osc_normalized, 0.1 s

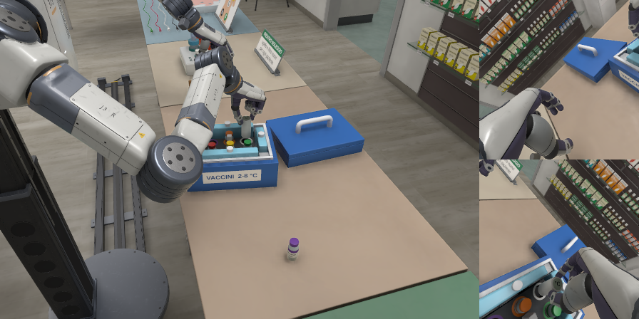R 543 -49 158, 0 0 -100, 94 33 0, 13, tips 15 26 124, 15 63 125, 7 45 63, -10 43 55, -22 42 50. L 519 233 193, 0 0 -100, -98 19 0, 52, tips 15 -13 125, 24 -80 125, 6 -80 125, -10 -40 66, -21 -39 59. Base. Camera 295 -889 728, 20 75 -64, 96 -27 -1

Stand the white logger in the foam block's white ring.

[0.002, 0.003, -0.040, 0.000, 0.000, 0.000, 1.00, 0.000, 0.000, 0.000, 0.000, 0.000, 0.000, 0.000, 0.000, 0.000, 0.000, 0.000, 0.000, 0.000, 0.000, 0.000, 0.000, 0.000, 0.000, 0.000, 0.000, 0.000, -0.08, 0.000, 0.000, 0.000, 0.000, 0.000, 0.000, 0.000, 0.000, 0.000, 0.000, 0.000, 0.000, 0.000, 0.000, 0.000, 0.000, 0.000, 0.000]
